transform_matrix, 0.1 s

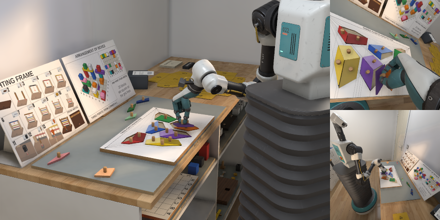R 260 -350 943, 0 13 -99, 36 -93 -12, 2, tips 15 34 124, 16 56 126, 6 45 64, -10 43 57, -22 42 52. Base. Camera 991 1062 1567, -40 -85 -34, -91 42 0
matrix: 0.935 0.355 0.005 0.260 0.352 -0.927 0.126 -0.350 0.049 -0.116 -0.992 0.943; gripper: 0.002; thumb: 0.015 0.034 0.124; index: 0.016 0.056 0.126; middle: 0.006 0.045 0.064; ring: -0.010 0.043 0.057; little: -0.022 0.042 0.052
base: 0.000 0.000 0.000

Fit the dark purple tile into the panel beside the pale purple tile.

matrix: 0.938 0.347 0.006 0.262 0.344 -0.930 0.127 -0.350 0.050 -0.117 -0.992 0.942; gripper: 0.001; thumb: 0.016 0.037 0.123; index: 0.017 0.052 0.125; middle: 0.006 0.044 0.067; ring: -0.010 0.042 0.059; little: -0.021 0.041 0.054
